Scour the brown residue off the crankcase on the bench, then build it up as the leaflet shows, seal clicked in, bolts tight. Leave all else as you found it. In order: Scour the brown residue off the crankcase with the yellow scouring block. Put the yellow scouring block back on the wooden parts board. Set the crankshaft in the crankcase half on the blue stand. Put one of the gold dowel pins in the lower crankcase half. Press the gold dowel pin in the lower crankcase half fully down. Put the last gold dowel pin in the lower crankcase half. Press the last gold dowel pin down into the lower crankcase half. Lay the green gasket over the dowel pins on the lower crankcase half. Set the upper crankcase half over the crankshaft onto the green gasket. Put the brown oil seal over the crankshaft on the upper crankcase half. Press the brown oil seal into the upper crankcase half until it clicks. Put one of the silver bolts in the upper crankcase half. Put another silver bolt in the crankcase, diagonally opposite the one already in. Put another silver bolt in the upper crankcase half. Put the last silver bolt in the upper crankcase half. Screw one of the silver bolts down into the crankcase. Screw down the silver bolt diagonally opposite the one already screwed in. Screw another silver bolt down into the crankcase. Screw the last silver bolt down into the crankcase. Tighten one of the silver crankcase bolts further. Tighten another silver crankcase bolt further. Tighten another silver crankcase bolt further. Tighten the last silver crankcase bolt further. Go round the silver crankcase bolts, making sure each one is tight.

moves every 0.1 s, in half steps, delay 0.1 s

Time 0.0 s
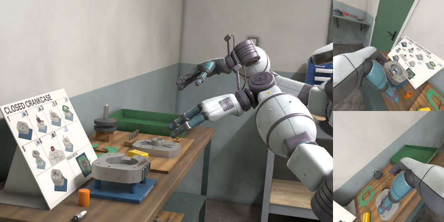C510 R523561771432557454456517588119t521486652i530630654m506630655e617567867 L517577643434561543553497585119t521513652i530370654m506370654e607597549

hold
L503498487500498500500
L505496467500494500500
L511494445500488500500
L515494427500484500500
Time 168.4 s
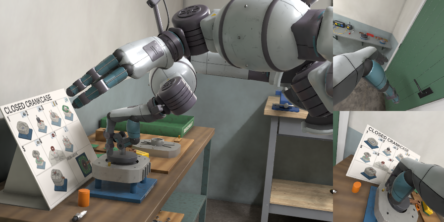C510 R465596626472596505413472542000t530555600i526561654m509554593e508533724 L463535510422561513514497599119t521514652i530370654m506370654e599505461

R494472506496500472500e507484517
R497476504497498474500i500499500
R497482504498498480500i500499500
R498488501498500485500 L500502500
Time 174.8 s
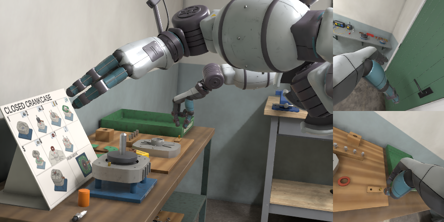C510 R521610810497600502420496560005t521540653i524576655m509554593e657537794 L463535510422561513514497599119t521514652i530370654m506370654e599505461

hold
hold
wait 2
R496516497
R493532492
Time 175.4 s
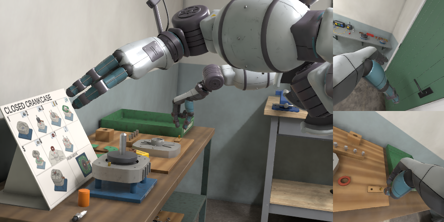C510 R520610810497600503420496560005t521540653i524576655m509554593e657537794 L463535510422561513514497599119t521514652i530370654m506370654e599505461

R493538492
R495532496
R498528497
R499524498
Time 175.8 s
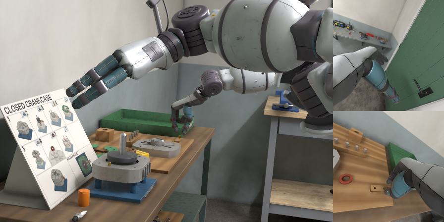C510 R519617809497600503420496560005t521540653i524576655m509554593e655537794 L463535510422561513514497599119t521514652i530370654m506370654e599505461

R502516499
hold
R500500500
hold
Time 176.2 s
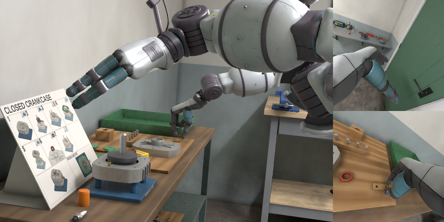C510 R519620809497600503420496560005t521540653i524576655m509554593e654537795 L463535510422561513514497599119t521514652i530370654m506370654e599505461

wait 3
R500504500
R500506500
R500508500
R500508500
R500510500
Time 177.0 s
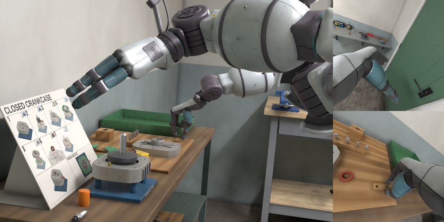C510 R519621809497600503420496560005t521540653i524576655m509554593e654537795 L463535510422561513514497599119t521514652i530370654m506370654e599505461

R500510500
R500500500
Rt501500500
hold
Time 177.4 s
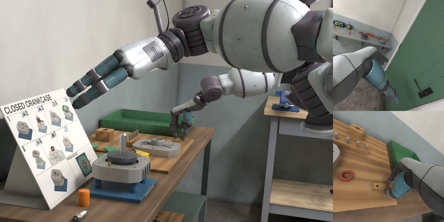C510 R519621809496600503420496560005t521540653i524576655m509554593e653537795 L463535509422561513514497599119t521514652i530370654m506370654e599505461

hold
R500500500
hold
R500500500
R499498498
R497496499i500497500
Ri500496500
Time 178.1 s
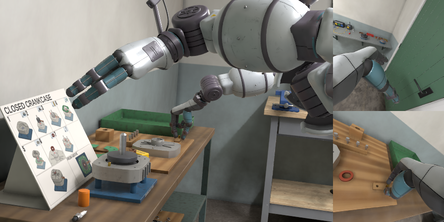C510 R519621809497600503420496560005t521540653i524576655m509554593e653537795 L463535510422561513514497599119t521514652i530370654m506370654e599505461

Ri500495500
Ri501495500
Ri501495500
Rt500501500i500498500
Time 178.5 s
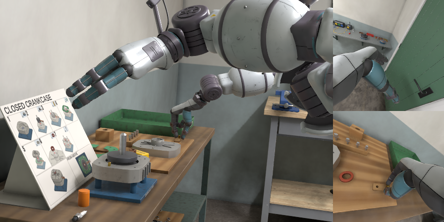C510 R519621809497600503420496560003t521540653i524571655m509554593e653537795 L463535510422561513514497599119t521514652i530370654m506370654e599505461

Rt501506499i501495498m500500498
Rt501507498i501493497m500499496
hold
Rt500505498i501492497m500500496
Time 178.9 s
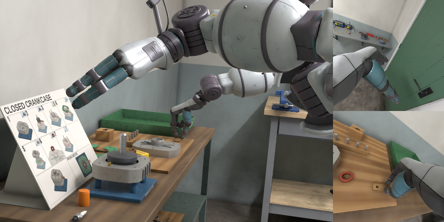C510 R519621809496600503420496560000t522544652i525570655m509554591e653537795 L463535510422561513514497599119t521514652i530370654m506370654e599505461

Rt500507498i501490497m500500496
Rt501508498i502489496m500500496
Rt501510497i502487495m500500496
Rt502512496i503485494m500500496
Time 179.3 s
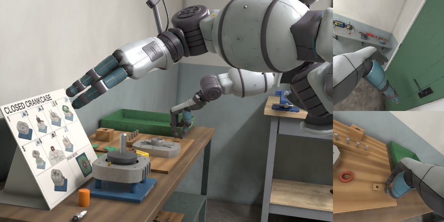C510 R519621809496600503420495560000t522544652i524570655m509554586e653537795 L463535510422561513514497599119t521514652i530370654m506370654e599505461

R502494499t501512496m500500496
R502488499m500500496
R502482499t502512496i502484494m500501497
R502482499t502508498i501492498
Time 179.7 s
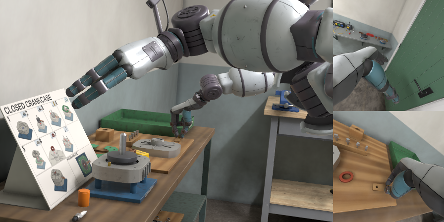C510 R519620809496600503420496560000t521545652i526567654m509554581e654537795 L463535510422561513514497599119t521514652i530370654m506370654e599505461

R502488499t501504499i500497499m500502498
Rm500501499
hold
Ri500495499
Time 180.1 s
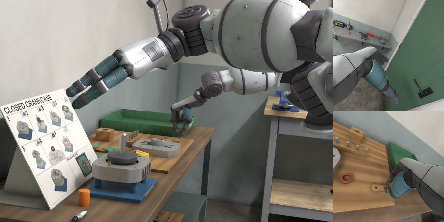C510 R519617808496600503420496560000t521545652i525568654m509556578e654536794 L463535510422561513514497599119t521514652i530370654m506370654e599505461

hold
R499490498
R498470492
R495448478
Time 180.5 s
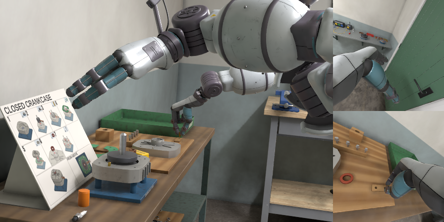C510 R519617808497600503420496560000t521545652i525568655m509556578e654536794 L463535510422561513514497599119t521514652i530370654m506370654e599505461

R490434457
R485426437
R483420425t501506499i501493498
R481416421t501508498i501492497
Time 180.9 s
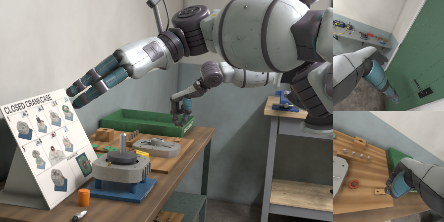C510 R517605801496600503420495560000t521545652i525568655m509556578e655536794 L463535510422561513514497599119t521514652i530370654m506370654e599505461

R480414419t502510498i502490497
R481418417t502511497i502489496
R479422413t502513496i502488495
R478430407t502514495i502486494
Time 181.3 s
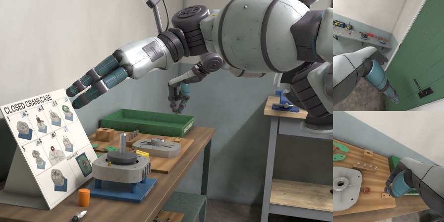C510 R513588784496600503420495560000t521545652i525568655m509556578e649535796 L463535510422561513514497599119t521514652i530370654m506370654e599505461

R476442399
R474456393
R473468389e402492513
R472480388e396486510
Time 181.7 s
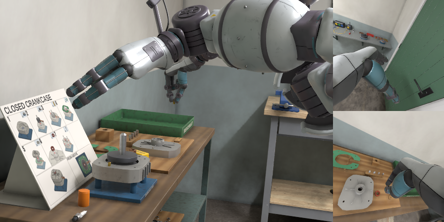C510 R509575764496600503420495560000t521546652i525567654m509556578e635535799 L463535510422561513514497599119t521514652i530370654m506370654e599505461

R472490385
R473498382
R473502382
R471502383e367488483
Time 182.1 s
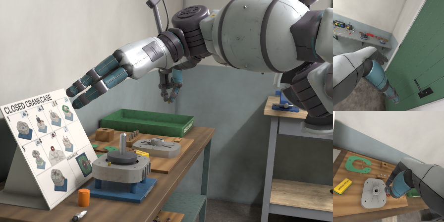C510 R503572741496600503420495560000t521546652i525567654m509556578e613532799 L463535510422561513514497599119t521514652i530370654m506370654e599505461

R472500385e364482473
R472500385e360484463
R474502384e360488455
R474504384e362488446
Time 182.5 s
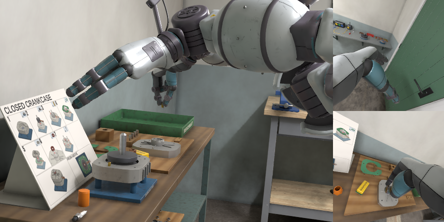C510 R498572718496600503421495560000t521546652i525567654m509556578e586530795 L463535510422561513514497599119t521514652i530370654m506370654e599505461

R474504384e365482435
R471506383e372456427
R471510383e382428420
R474512384e392410409 Le502508499
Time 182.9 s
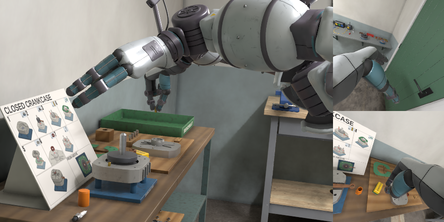C510 R492573694496600503420495560000t521546652i525567654m509556578e558525782 L463535510422561513514497599119t521514652i530370654m506370654e599505461

R474510384e400410400
R474510388e409426399
R477518398e419458403
R480524415500500500500e435460413
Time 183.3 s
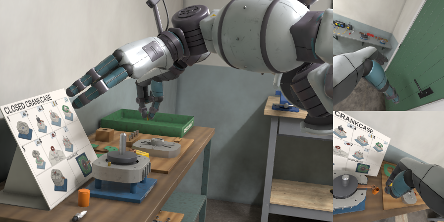C510 R487576670496600503420495560000t521546652i525567654m509556578e537508763 L463535510422561513514497599119t521514652i530370654m506370654e598506460

R486544442e452476431
R493554467e468502459
R499564489e478534485
R502564499t503512496i502489496e484542495
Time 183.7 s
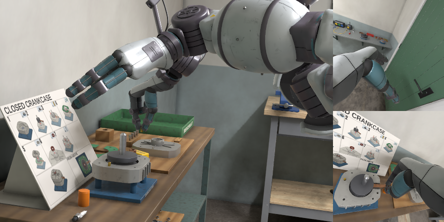C510 R483584657497600504421495561000t521546652i525567654m509556578e526504748 L463535509422561513514497599119t521514652i530370654m506370654e599506461

R499552503t502507498i501494498e489532497
R500534500t502505499i501496499
R500516500
hold
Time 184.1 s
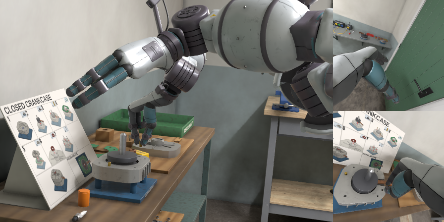C510 R483594657497600503421495561000t521545652i525568655m509556578e524510747 L463535510422561513514497599119t521514652i530370654m506370654e599506461

Ri501494498
hold
R500502500
R500510500
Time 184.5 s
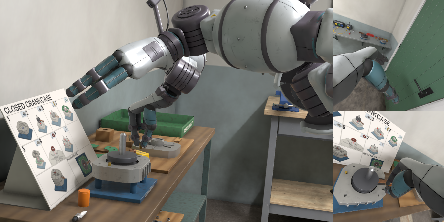C510 R483595657496600503420495560000t521545653i525568655m509556578e524511747 L463535510422561513514497599119t521514652i530370654m506370654e599506460

R498518501
R498520501
R498516501
R500512500
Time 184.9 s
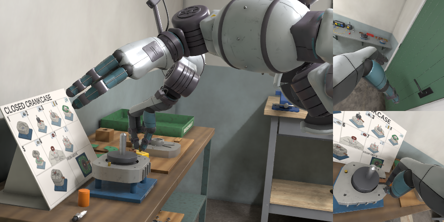C510 R483598657497600503420495560000t521545653i525568655m509556578e523513747 L463535510422561513514497599119t521514652i530370654m506370654e599506460

R500510500
hold
hold
hold
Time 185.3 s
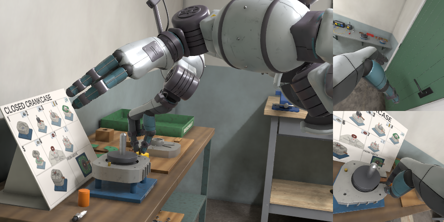C510 R483600657496600503420495560000t521545653i525568655m509556578e523514747 L463535510422561513514497599119t521514652i530370654m506370654e599506460

R501502502
R501504502
R501506502
R500504500
R500504500
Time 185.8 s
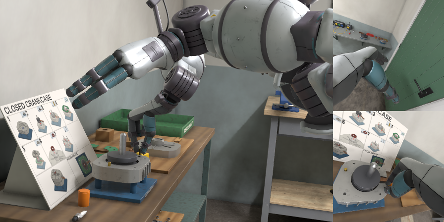C510 R483601657496600503420495560000t521545653i525568655m509556578e523515747 L463535510422561513514497599119t521514652i530370654m506370654e599506460

R500504500
R500506500
hold
R500504500
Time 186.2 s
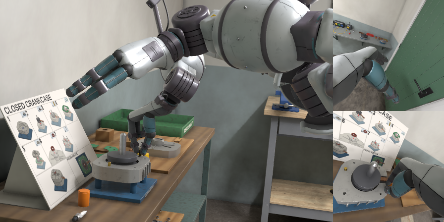C510 R483601657496600503420495560000t521545653i525568655m509556578e522515747 L463535510422561513514497599119t521514652i530370654m506370654e599506460

R500500500t502509498i501492498
hold
Rt502509497
Ri501491497
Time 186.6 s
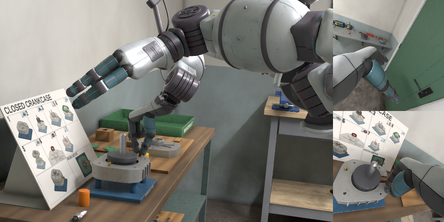C510 R483601657496600503420495560000t521546653i525568655m509556578e522515747 L463535510422561513514497599119t521514652i530370654m506370654e599506460

hold
hold
hold
R500504500t502510497i502490497
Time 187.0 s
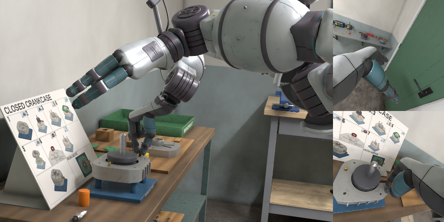C510 R483601657496600503420495560000t521546652i525568655m509556578e522515747 L463535510422561513514497599119t521514652i530370654m506370654e599506460

R500506500
R500506500t502511496i502489496
R500508500t502514496i501486495
R500510500t503517494i502484493
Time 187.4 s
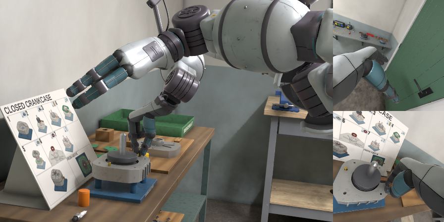C510 R483602657496600503420495560000t521546652i526568655m509556578e522516747 L463535510422561513514497599119t521514652i530370654m506370654e599506460

R500510500t503519493i503482492
R499500503t504521492i504479491
hold
R498500501
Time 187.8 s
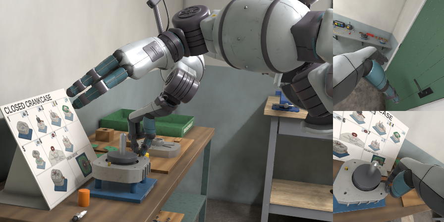C510 R483602657496600503420495560000t520548651i527566654m509556578e522516747 L463535510422561513514497599119t521514652i530370654m506370654e599506460

Rt503514495
Ri500483492
hold
Rt504517494i500481491
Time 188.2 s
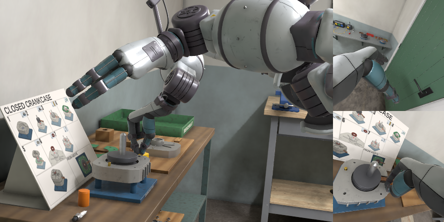C510 R483602657496600503420495560000t520551650i529562653m509556578e522516747 L463535510422561513514497599119t521514652i530370654m506370654e599506461

Rt503514494i497484492
R501500502t502506497i498492496m500499504
Rt503494501i499507501m500499507
Rt503488502i499516502m500498511
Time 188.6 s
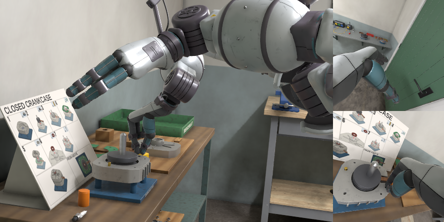C510 R483602657496600503420495560000t517551650i526562653m509555579e522516747 L463535510422561513514497599119t521514652i530370654m506370654e599506460

Rt502488502m500499510
Ri498510502m500500507
Rt500497501i499503501m500501504
Ri499500500
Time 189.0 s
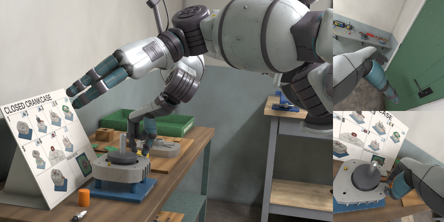C510 R483602657496600503420495560006t520539652i525577655m509554591e522516747 L463535510422561513514497599119t521514652i530370654m506370654e599506460

Rt501501501
hold
Ri500499500
hold
R500496500t500501500i499499500
R500488500
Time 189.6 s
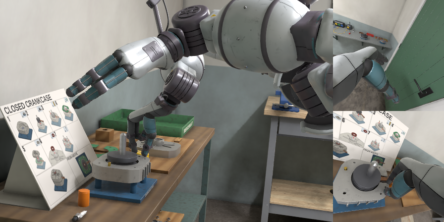C510 R483602657496600503420495560006t521539653i524577655m509554593e522516747 L463535510422561513514497599119t521514652i530370654m506370654e599506460

R500482500
R500482500
R504478503
R507472505
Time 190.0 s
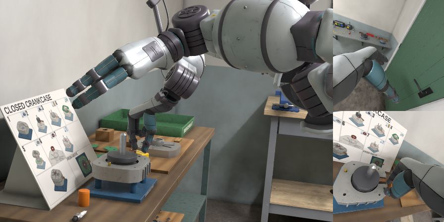C510 R483599657496600503420495560005t521540653i523576655m509554593e523514748 L463535510422561513514497599119t521514652i530370654m506370654e599506460

R508468507e513476511
R508468507
R506476503
hold
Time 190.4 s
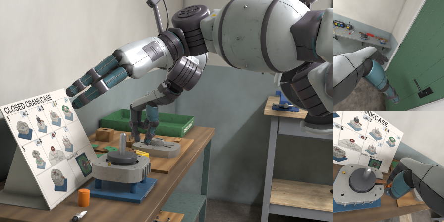C510 R485592659496600503420495560005t521540653i523576655m509554593e525510750 L463535510422561513514497599119t521514652i530370654m506370654e599505460

hold
hold
B498500500
B488500500
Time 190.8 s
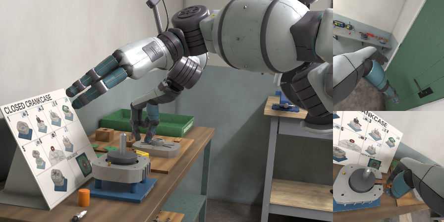C510 R485592659496600503420495560005t521540653i523576655m509554593e526510750 L463535510422561513514497599119t521514652i530370654m506370654e599506460

B472500500
B456500501
B447500501
B447500501
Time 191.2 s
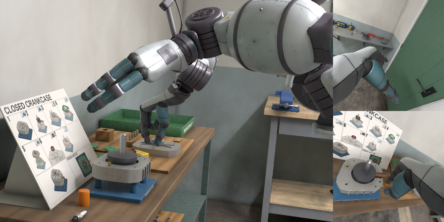C510 R496592656497600503420496560005t521540653i523576655m509554593e535510748 L473536507422561513514497599119t521514652i530370654m506370654e608506458

B455500500
B471500500
hold
hold
